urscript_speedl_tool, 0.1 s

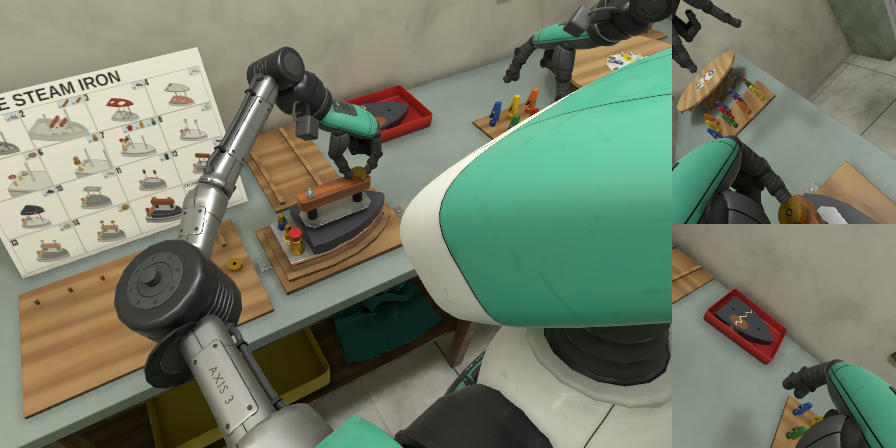R 322 412 652, 0 100 1, -45 -1 89, 96, tips 15 -12 123, 24 106 124, 6 106 125, -10 40 66, -21 39 59. L 27 505 572, 5 100 1, -97 5 -25, 8, tips 16 -31 123, 15 -64 125, 7 -45 63, -10 -43 56, -22 -41 51. Base. Camera 655, -1 75 67, 100 2 0

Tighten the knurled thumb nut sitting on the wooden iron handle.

speedl(in_tool([0.000, 0.000, 0.000, 0.00, 0.00, 0.00]), a=5) # right
rq_move(0) # right
set_thumb([0.000, 0.000, 0.000]) # right
set_index([0.000, 0.000, 0.000]) # right
set_middle([0.000, 0.000, 0.000]) # right
set_ring([0.000, 0.000, 0.000]) # right
set_little([0.000, 0.000, 0.000]) # right
speedl(in_tool([-0.002, -0.008, 0.000, 0.00, 0.01, 0.10]), a=5) # left
rq_move(255) # left
set_thumb([0.000, 0.000, 0.000]) # left
set_index([0.000, 0.000, 0.000]) # left
set_middle([0.000, 0.000, 0.000]) # left
set_ring([0.000, 0.000, 0.000]) # left
set_little([0.000, 0.000, 0.000]) # left
set_base([0.000, 0.000, 0.00])
